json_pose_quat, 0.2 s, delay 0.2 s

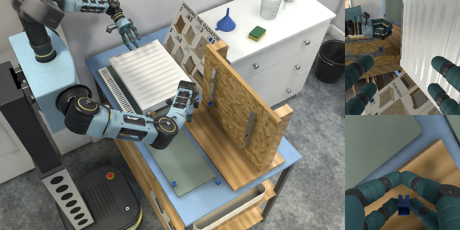R 523 -127 85, 5 9 -100, 60 80 10, 0, tips 19 -7 130, 19 4 130, -19 14 131, -19 -11 131. L 483 305 221, 8 -90 -44, -4 44 -90, 64, tips 19 40 131, 19 -40 131, -19 -40 131, -19 40 131. Base. Camera 3 -956 1415, 28 52 -80, 87 -50 -2
{"right": {"position": [0.523, -0.127, 0.085], "rotation": [0.010, 0.315, 0.948, 0.049], "gripper": 0.000, "thumb": [0.019, -0.007, 0.130], "index": [0.019, 0.004, 0.130], "middle": [-0.019, 0.014, 0.131], "ring": [-0.019, -0.011, 0.131]}, "left": {"position": [0.483, 0.305, 0.221], "rotation": [0.023, -0.036, 0.847, -0.530], "gripper": 0.064, "thumb": [0.019, 0.040, 0.131], "index": [0.019, -0.040, 0.131], "middle": [-0.019, -0.040, 0.131], "ring": [-0.019, 0.040, 0.131]}, "base": [0.000, 0.000, 0.000]}

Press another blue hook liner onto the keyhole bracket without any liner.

{"right": {"position": [0.565, -0.249, 0.115], "rotation": [0.074, 0.171, 0.980, 0.066], "thumb": [0.019, 0.002, 0.126], "index": [0.019, -0.009, 0.122], "middle": [-0.019, -0.003, 0.124], "ring": [-0.019, 0.005, 0.123]}}
